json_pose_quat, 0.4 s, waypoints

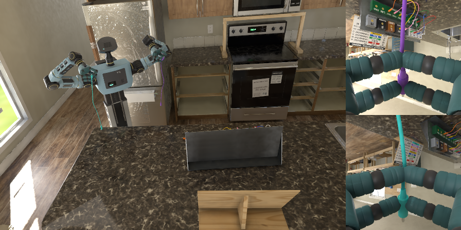R 461 -232 485, 79 21 -58, -26 97 0, 0, tips 19 -4 108, 19 6 108, -19 9 107, -19 -10 107. L 462 306 482, 81 13 -57, -17 99 -1, 0, tips 19 4 107, 19 -5 107, -19 -9 108, -19 9 107. Base. Camera 2096 -456 1146, -76 37 -54, 48 87 -8
{"right": {"position": [0.461, -0.232, 0.485], "rotation": [0.455, -0.116, 0.881, 0.060], "gripper": 0.000, "thumb": [0.019, -0.004, 0.108], "index": [0.019, 0.006, 0.108], "middle": [-0.019, 0.009, 0.107], "ring": [-0.019, -0.010, 0.107]}, "left": {"position": [0.462, 0.306, 0.482], "rotation": [0.461, -0.078, 0.883, 0.035], "gripper": 0.000, "thumb": [0.019, 0.004, 0.107], "index": [0.019, -0.005, 0.107], "middle": [-0.019, -0.009, 0.108], "ring": [-0.019, 0.009, 0.107]}, "base": [0.000, 0.000, 0.000]}

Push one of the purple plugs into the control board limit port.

{"right": {"position": [0.461, -0.233, 0.485], "thumb": [0.019, 0.008, 0.097], "index": [0.019, -0.013, 0.089], "middle": [-0.019, -0.008, 0.091], "ring": [-0.019, 0.007, 0.091]}, "left": {"thumb": [0.019, -0.009, 0.096], "index": [0.019, 0.012, 0.090], "middle": [-0.019, 0.009, 0.090], "ring": [-0.019, -0.008, 0.091]}, "base": [0.003, 0.012, -0.016]}
